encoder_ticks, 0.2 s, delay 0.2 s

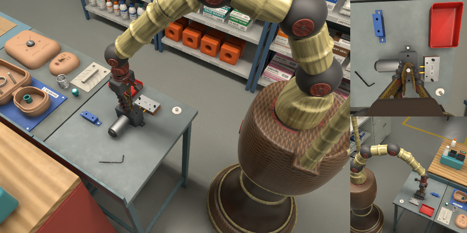R joints -11 30 34 73 0 41 21, 667 128 90, 1 0 -100, -17 -99 0, 12. Torso joints 290. Base. Camera 198 716 1017, 23 -54 -81, -92 -39 -1
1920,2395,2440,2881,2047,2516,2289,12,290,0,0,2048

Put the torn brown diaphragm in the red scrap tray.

1920,2393,2438,2880,2047,2521,2289,8,290,0,0,2048
